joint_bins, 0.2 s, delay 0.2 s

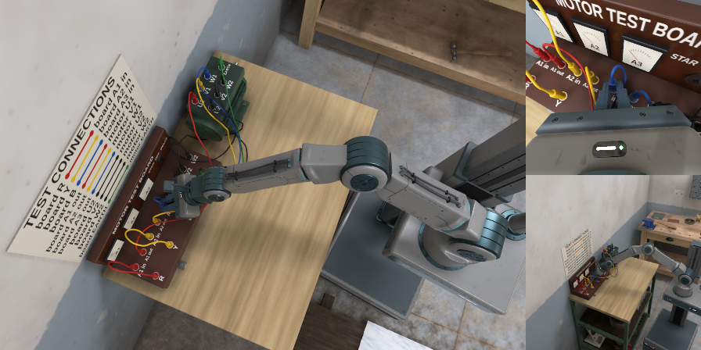R joints 84 58 25 68 -14 14 -13, 369 -738 78, 43 -57 -70, -80 -60 0, 11. Torso joints 497. Base. Camera 440 -411 1171, -25 -12 -96, -49 87 2

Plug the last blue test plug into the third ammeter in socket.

127 131 127 127 128 126 128 15 128 128 128 128
